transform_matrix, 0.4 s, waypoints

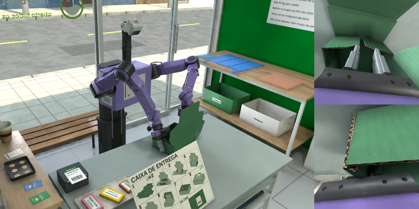R 495 -112 26, 48 -6 -88, -4 100 -9, 18. L 488 118 84, 14 0 -99, 99 4 14, 34. Base. Camera 1353 -1212 1001, -58 69 -44, 75 66 5
right matrix: -0.878 -0.037 0.478 0.495 -0.074 0.996 -0.059 -0.112 -0.473 -0.087 -0.877 0.026; gripper: 0.018
left matrix: -0.041 0.990 0.136 0.488 0.999 0.041 0.002 0.118 -0.004 0.136 -0.991 0.084; gripper: 0.034
base: 0.000 0.000 0.000

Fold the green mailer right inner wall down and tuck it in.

right matrix: -0.863 -0.044 0.503 0.496 -0.098 0.992 -0.081 -0.118 -0.496 -0.119 -0.860 0.014; gripper: 0.033
left matrix: -0.043 0.992 0.122 0.488 0.999 0.043 0.003 0.118 -0.002 0.122 -0.993 0.075; gripper: 0.035
